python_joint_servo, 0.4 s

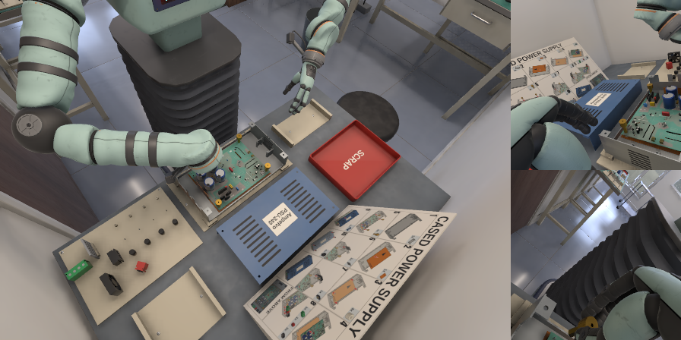R joints 46 50 -56 99 141 -127 -70, 332 -213 88, 0 0 -100, -98 18 0, 9, tips 12 27 104, 17 48 106, 3 50 105. L joints 56 74 -82 124 47 -14 66, 380 124 152, -12 -49 -86, -83 53 -19, 78, tips 12 6 104, 18 -84 105, 3 -85 106. Torso joints 323. Base. Camera 699 -352 731, -31 37 -88, 65 75 8
right.servo_j([0.795, 0.875, -0.981, 1.730, 2.459, -2.212, -1.230])
right.gripper.move(0.009)
right.move_thumb(0.012, 0.027, 0.104)
right.move_index(0.017, 0.048, 0.106)
right.move_middle(0.003, 0.050, 0.105)
left.servo_j([0.980, 1.297, -1.438, 2.163, 0.821, -0.246, 1.145])
left.gripper.move(0.078)
left.move_thumb(0.012, 0.006, 0.104)
left.move_index(0.018, -0.084, 0.105)
left.move_middle(0.003, -0.085, 0.106)
torso.move(0.323)
base.move(0.000, 0.000, 0.000)

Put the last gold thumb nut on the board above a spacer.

right.servo_j([0.739, 0.819, -0.974, 1.660, 2.365, -2.194, -1.292])
right.gripper.move(0.000)
right.move_thumb(0.013, 0.038, 0.101)
right.move_index(0.017, 0.041, 0.103)
right.move_middle(0.003, 0.046, 0.104)
left.servo_j([0.981, 1.298, -1.439, 2.162, 0.821, -0.243, 1.144])
left.move_thumb(0.012, 0.007, 0.104)
left.move_index(0.018, -0.085, 0.105)
left.move_middle(0.003, -0.084, 0.105)
